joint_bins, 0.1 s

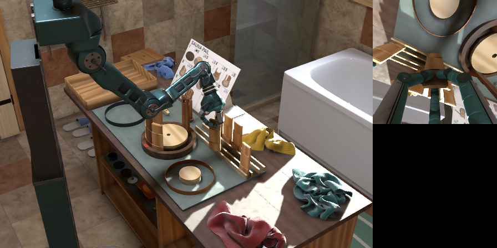R joints -15 32 83 -41 -106 -101, 566 60 1036, 9 5 -99, -23 97 2, 11, tips 0 -12 150, 11 6 150, -15 9 153. Torso joints 825. Base. Camera -20 -1516 2184, 23 79 -56, 96 -29 -1

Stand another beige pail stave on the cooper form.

125 118 148 136 132 103 0 128 128 128 128 128 128 128 128 128 128 128 128 128
